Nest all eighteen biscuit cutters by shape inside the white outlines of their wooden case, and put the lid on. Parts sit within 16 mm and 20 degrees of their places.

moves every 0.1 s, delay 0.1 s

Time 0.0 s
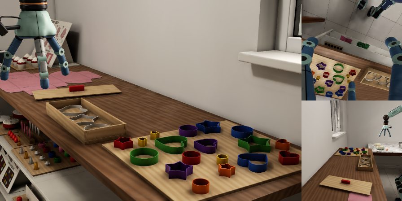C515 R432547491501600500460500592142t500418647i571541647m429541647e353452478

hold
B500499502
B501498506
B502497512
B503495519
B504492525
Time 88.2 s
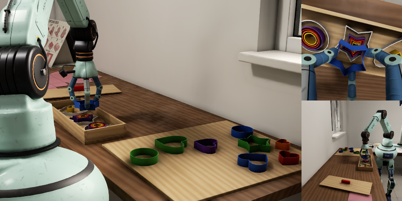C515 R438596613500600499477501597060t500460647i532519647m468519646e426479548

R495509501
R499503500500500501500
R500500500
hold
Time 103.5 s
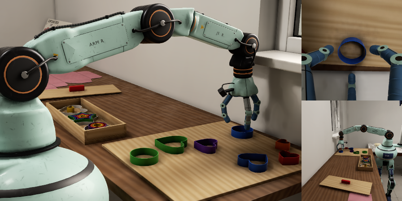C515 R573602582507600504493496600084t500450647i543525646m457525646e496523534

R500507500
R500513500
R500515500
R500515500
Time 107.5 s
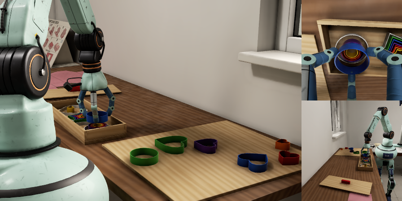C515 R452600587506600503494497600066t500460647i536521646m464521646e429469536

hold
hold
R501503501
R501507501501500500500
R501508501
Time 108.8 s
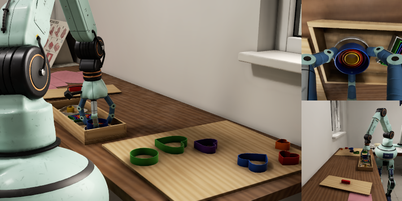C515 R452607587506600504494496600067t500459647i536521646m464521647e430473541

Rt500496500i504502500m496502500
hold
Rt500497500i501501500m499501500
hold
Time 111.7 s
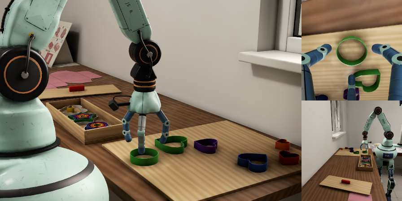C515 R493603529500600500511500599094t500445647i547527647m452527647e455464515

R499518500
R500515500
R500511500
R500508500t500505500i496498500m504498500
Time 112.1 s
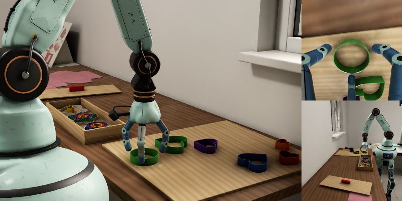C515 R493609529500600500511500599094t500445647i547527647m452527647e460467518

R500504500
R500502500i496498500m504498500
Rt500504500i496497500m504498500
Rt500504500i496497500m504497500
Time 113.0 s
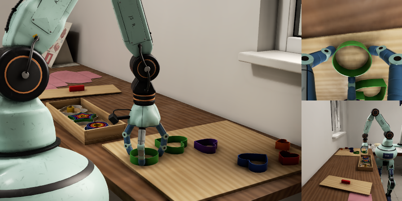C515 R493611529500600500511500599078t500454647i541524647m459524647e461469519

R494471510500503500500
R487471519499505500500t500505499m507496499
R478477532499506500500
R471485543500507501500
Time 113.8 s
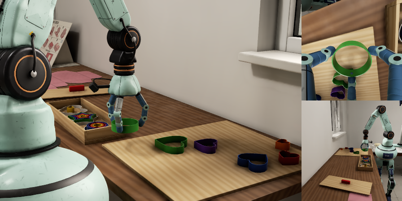C515 R476595553500600499527501596076t500454646i540523646m460523647e440462521

R465501551501508501500
R466501550501507501500
R470504545501507501500
R473506540501506501500
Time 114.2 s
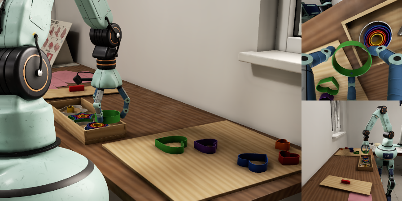C515 R461595575500600499537501593076t500454646i540523646m460523647e434465529

R482511526501504501500
R491514513501503501500
R497510505
hold
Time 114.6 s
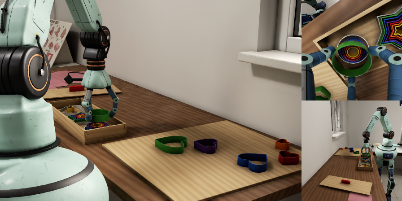C515 R452599587499600500544501590076t500454646i540523646m460523647e431470537

hold
hold
R501503500
R502507501
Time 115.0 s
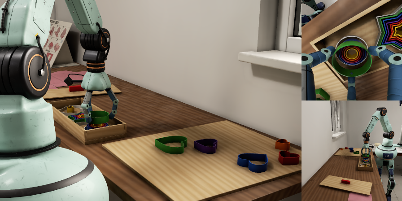C515 R452600587499600500544500590076t500454646i540523646m460523647e432471538

R501509501
R500508500
R500507500500501499500
R500506500
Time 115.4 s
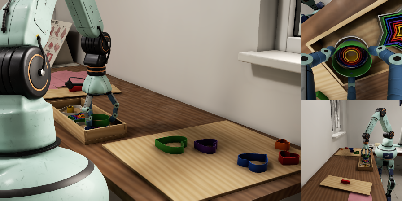C515 R453604588499600500544500590076t500454646i540523646m460523647e432472540

R500506500500500500500
R500505499
R500504499
R500504500t500504499i495496499m505497499
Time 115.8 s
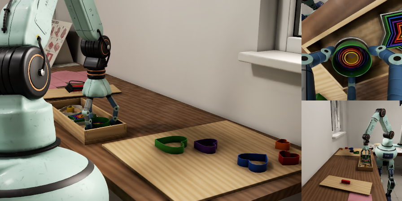C515 R453606587499600500545500589076t500454646i540523646m460523647e433474541

R500503500t500501500i498499500m502499500
R500502500t500499500i501501500m499501500
Rt500497500i503502500m497502500
Rt500496500i503502500m496502500
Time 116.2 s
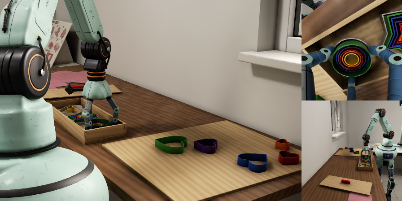C515 R453608587499600500545500589077t500453646i540523647m459523647e433474542

hold
Ri502501500
hold
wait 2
R501488500
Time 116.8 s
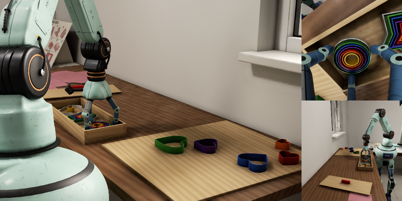C515 R453608587499600500545500589086t500449646i544525647m456525647e433474542

R503476500
R515472496500499499500
R529475493501499499500t500506500i495497500m505497500
R545484490501499499500t500512500i489494500m511494500
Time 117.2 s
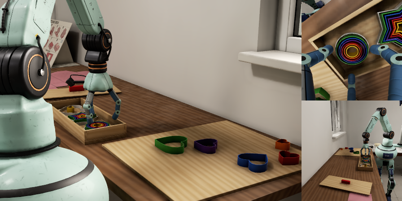C515 R455599587500600500544500590086t500449646i544525647m456525647e433470537

R557491486500499498500t500512500
R561497485500500498500t500512500i489494500m511494500
R563500484501500498500t500505500i496498500m504498500
R562501485501499498500t500504499i494497499m506497499
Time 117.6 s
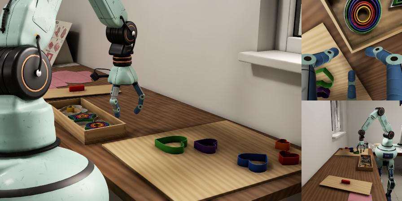C515 R479594581502600502543498590061t500463647i533519647m466519647e442469533

R562500485501499497500t500504500i496498500m504498500
R562500485501499497500t500504500i496498500m504498500
R562501485501499497500t500501500i499499500m502499500
R563502484501499497500t500504499i494496498m507496498
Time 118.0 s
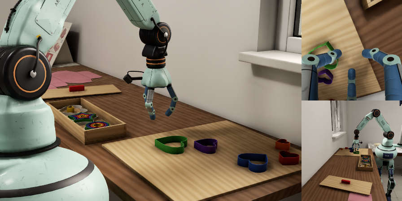C515 R506594575504600504542495591049t500468646i528516646m472516646e456473531

R563501484501499497500t500501500i498499500m502499500
R562501485t500505499i494497498m505497498
R561501486501499497500t500499501i502501501m498501501
R562501485501499497500
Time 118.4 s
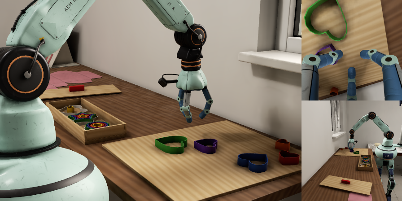C515 R533594568506600505540493591041t500471646i524514646m476514646e471480528

R562501485501499497500
R563501485501499497500
R562501485501499497500
R562501485
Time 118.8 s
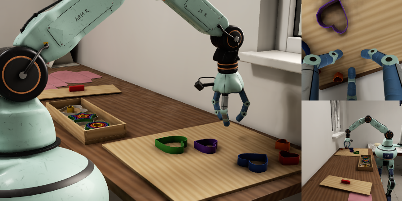C515 R561594561510599507539490592044t500470647i526515646m474515646e486492524

R560503485501500497500
R553508484502500497500
R544512484502499497500
R531517492
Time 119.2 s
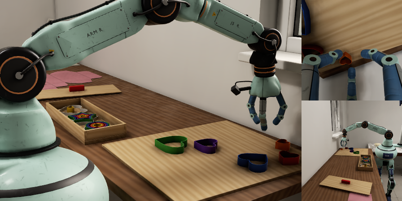C515 R587596554512599508538488592044t500470647i526515646m474515646e501512519

R520518500
R510512503
hold
R501500501
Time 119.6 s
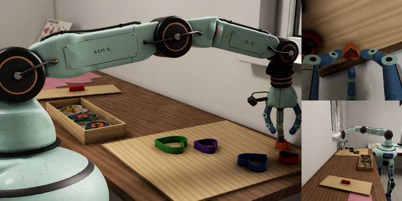C515 R596602553513599509537487592045t500470647i526515646m474515646e507530517

hold
hold
R500507500
R500512500
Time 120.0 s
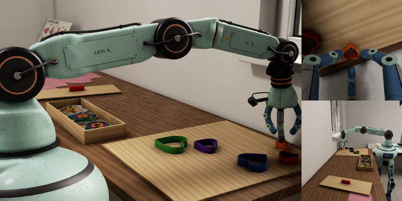C515 R597602553514599509537486592045t500470647i526515646m474515646e508530517

R500515500
R501514501
R500511501
R500508500t500505500i496498500m504498500
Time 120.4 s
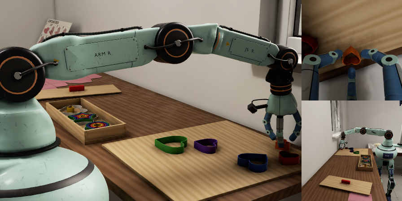C515 R597608553514599509537486592045t500470647i526515646m474515646e508534517

R500505500
Rt500505500i496498500m504498500
Rt500505500i496498500m504498500
Rt500505500i496498500m504498500
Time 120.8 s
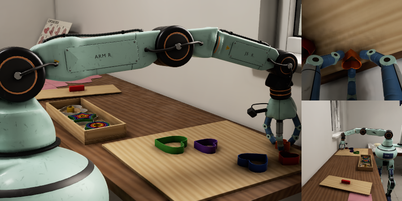C515 R597610553514599509537486592036t500475647i523513646m477513646e508535517

Rt500505500i496498500m504498500
Rt500501500i496498500m500499500
R500498500t500502499i498499499m502498499
R500489500t500506497i494496497m507495497
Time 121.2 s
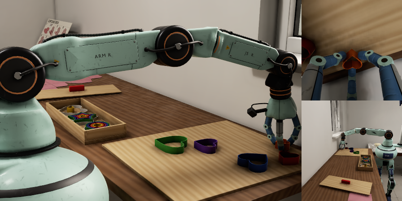C515 R597610553514599509537486592030t500478647i520512647m479513647e508535517

R498478501t500505498i496497498m506496497
R487472506500499500500
R475471512500497500500m505497498
R461478519500497500500
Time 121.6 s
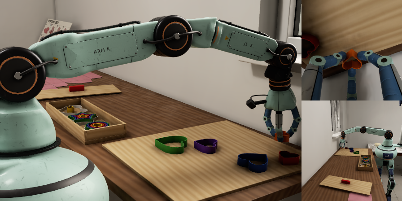C515 R595602554514599509536486592028t500479647i519511646m480512646e506525518

R451487524499497500500t500505498i495497498m506497498
R446494528499496501500i496498498m505497498
R444498528499496501500i495497498m506496498
R444499527500497501500t500506498
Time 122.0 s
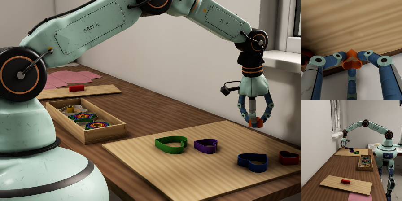C515 R578596562514599510532486594028t500479647i519511646m480512646e493502524

R445499527500497501500i494497497m507495497
R444500528500496501500
R444500528499496501500
R445500527499497501500
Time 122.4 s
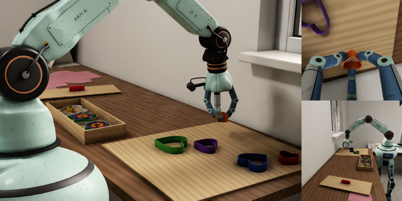C515 R550596576513599510526486596028t500479647i519511646m480512646e479489531

R444500528500497501500
R445500528500496501500t500505498i495497498m506496497
R445499527500496501500t500504498i497498499m505497498
R445499528500496501500i496497499
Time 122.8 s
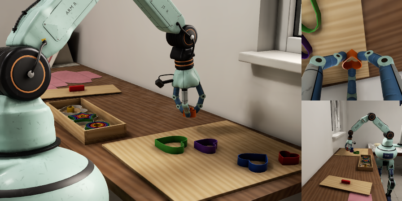C515 R526596588513599510521487597028t500479647i519511646m480512646e465483536

R446500528500497501500
R446500527500497501500t500504499i496498499
R446500527500496501500
R445500527500496501500
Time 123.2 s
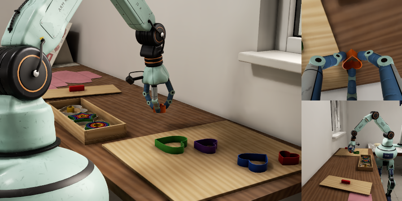C515 R501596600512599511516487598028t500479646i519511646m480512646e452479541

R444500528500496501500t500505498i495497498m506496498
R445500528500496501500t500506498i494497498
R446500528500497501500
R446500527500497501500i494497497m507495497
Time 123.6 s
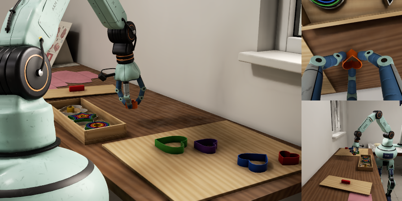C515 R477596612511599511511488599028t500479647i519511646m480512646e440479546

R445500528501496500500t500505498i495497497m506496497
R444500528501496500500t500504498i496497498m505496498
R444500528500496501500
R445501528500496501500
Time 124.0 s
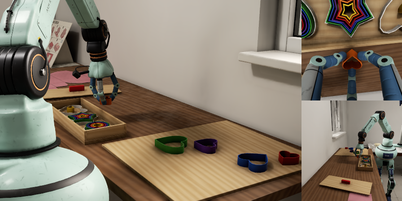C515 R452596624510599512506487599028t500479647i519511646m480512646e429482550

R447501527500497501500
R450502525500497501500i496498499
R456505522501497500500
R471511514501498500500
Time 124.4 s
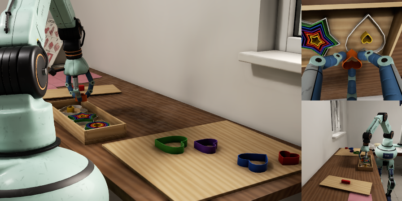C515 R429596636509599512501488599028t500479646i519511646m480512646e419488556

R485514507i495497498
R495509503500499501500m506496498
hold
R501500500
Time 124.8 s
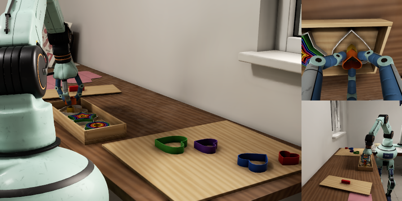C515 R420600640509599512499488599028t500479646i519511646m480512647e415493559

R501500500501500500500
R500500500
hold
R500501500
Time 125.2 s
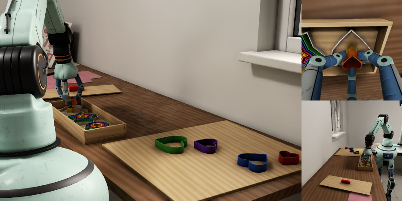C515 R420600640508599513498487599028t500479646i519511646m480512647e415493559

R500504501
R501506502499501500500
R500507501
R500508500
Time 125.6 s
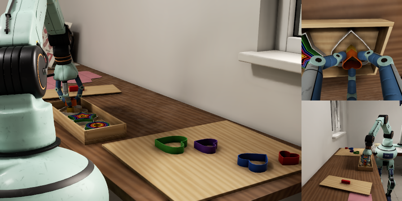C515 R420602640508599513499487599028t500479646i519511646m480512647e415494560

R500508499
R500507500
R500508500500499500500
R500509500
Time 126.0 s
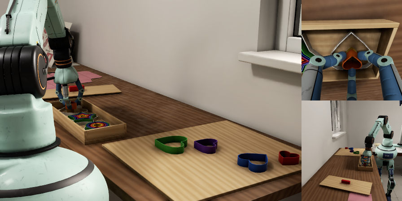C515 R420605641508599512499488599028t500479646i519511646m480512647e415496561

R499508499500499500500
R499507499t500504499i496498498m504497498
R500504500t500501500i499499500m502499500
R500502500t500499500i501501500m499501500
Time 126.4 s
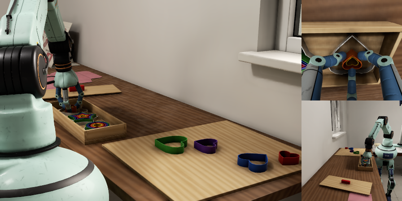C515 R420609640508599512498488599028t500479647i519511646m480512647e415498562

Rt500497500i503502500m497502500
R500500500t500496500i504502500m496502500
hold
Rt500497500m499500500
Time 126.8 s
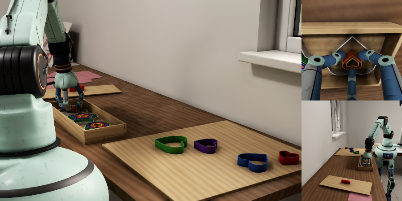C515 R420609640508599512498488599035t500476647i522513646m478514647e415498562

hold
hold
hold
R500488500
R502476499500499500500
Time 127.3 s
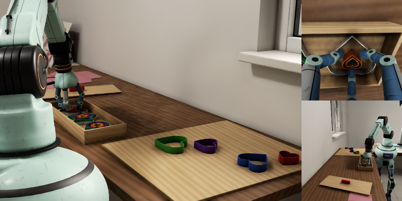C515 R420609640508599512498488599039t500473647i524513647m476514647e415498562

R510471493
R521471486499499501500t500495500i505503500m495502500
R534477478498498501500t500492500i507504500m493504500
R544486471498497500500
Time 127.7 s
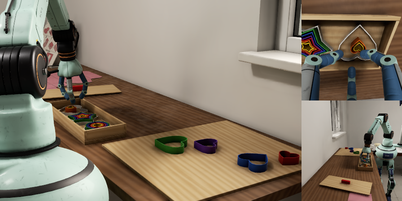C515 R426596636507599512496488599044t500470647i526515647m474515647e417490557

R549494468
R551497466499498500500
R551499466498498501500
R550500466498498501500
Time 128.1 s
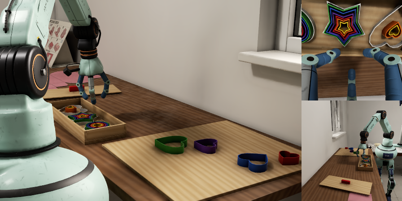C515 R448594622506599511492490599054t500465647i530517647m469518647e427480549

R551500466498497500500
R552499466
R551500466498498500500
R550500466498497500500
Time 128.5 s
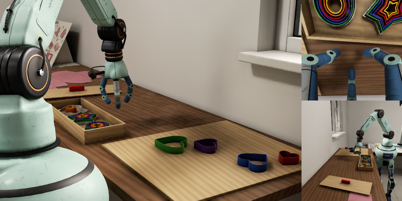C515 R471594607505599509489492599055t500465647i531517647m469518647e437476543

R551500466
R551500467499498500500
R551500466498497500500
R551500466498498500500
